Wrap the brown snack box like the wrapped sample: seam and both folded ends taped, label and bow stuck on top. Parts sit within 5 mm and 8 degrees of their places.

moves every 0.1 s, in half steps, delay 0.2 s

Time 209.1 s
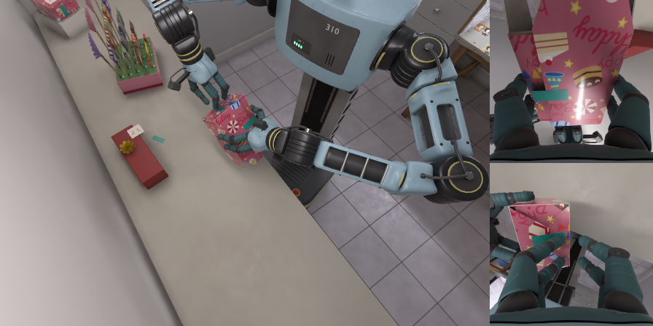C564 R482648375527595487427530562019t519483631i519518631m481518631r481482631e447619452 L499658357437551558433501426112t519561631i519433630m481434631r481561631e608630305

R495490511
R484472518t500495501i500502500m500502500r500498500
R490450514495502496500
R506432500486504492500t500496501i500503500m500502500r500497500
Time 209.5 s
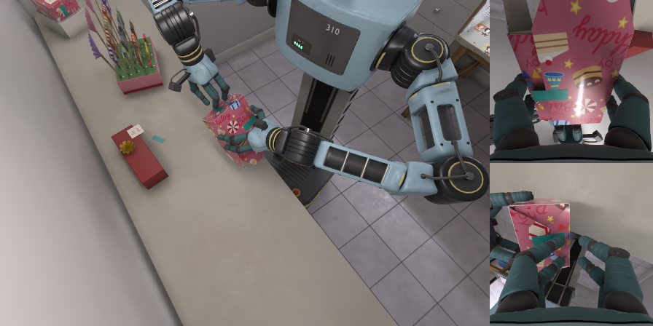C564 R481648375527595487427530562019t519483630i519518631m481518631r481482631e447619452 L499658357437551558433501426111t520561631i519433630m481434631r481561631e608630305

R517436493481506488500t500491500i500509500m500509500r500491500
R514452494477506485500t500493500
R506468500477506485500
R501476504477506485500
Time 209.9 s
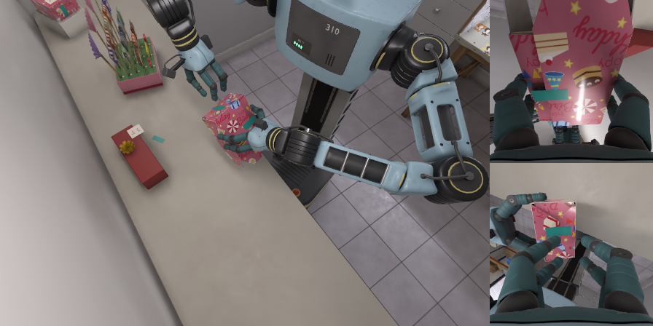C564 R482638375531593479430537561032t519475631i519523631m481523631r481477631e447617455 L499658357436550559432500426111t519561631i519433630m481434631r481561631e608630305

R492468512483504489500
R484452520
R482454520
hold
